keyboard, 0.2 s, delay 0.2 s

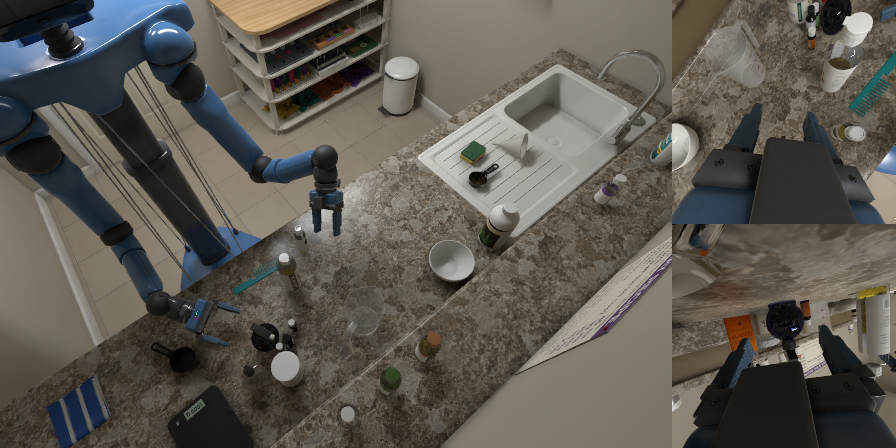R -379 1149 328, 91 34 -23, 24 0 97, 94. L -71 1003 584, -1 75 -66, -86 32 39, 60. Base. Camera 1215, -4 86 52, 100 4 0

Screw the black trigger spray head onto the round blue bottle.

esc
